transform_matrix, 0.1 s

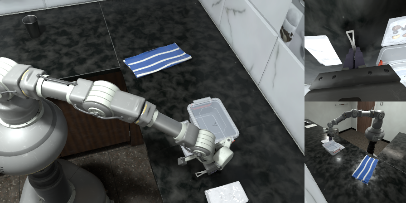R 224 -714 28, 23 -20 -95, 66 75 0, 8. Camera -371 -772 1082, 56 30 -77, 48 -88 1
matrix: -0.715 0.660 0.229 0.224 0.628 0.751 -0.204 -0.714 -0.307 -0.003 -0.952 0.028; gripper: 0.008

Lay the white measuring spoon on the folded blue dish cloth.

matrix: -0.715 0.660 0.229 0.229 0.628 0.751 -0.204 -0.708 -0.307 -0.002 -0.952 0.072; gripper: 0.006
